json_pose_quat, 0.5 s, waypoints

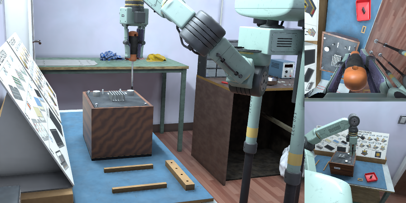R 611 -108 307, 1 0 -100, -95 -31 0, 29. Base. Camera 869 1120 441, -25 -94 -24, -97 25 4
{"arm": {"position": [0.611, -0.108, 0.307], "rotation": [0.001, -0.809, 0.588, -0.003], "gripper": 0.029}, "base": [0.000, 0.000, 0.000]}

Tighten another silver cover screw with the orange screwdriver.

{"arm": {"position": [0.610, -0.106, 0.306], "rotation": [-0.001, -0.381, 0.925, -0.003], "gripper": 0.000}}
